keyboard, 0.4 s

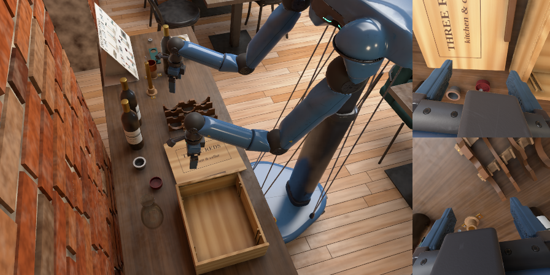R -152 1102 1187, -8 100 1, -22 -1 -97, 94. L -60 1102 758, -8 100 6, 14 7 -99, 94. Base. Camera 1264, 0 79 61, 100 0 0

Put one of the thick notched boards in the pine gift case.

R> d3 w6 e2 L> a1 f1 w6 i1 q3
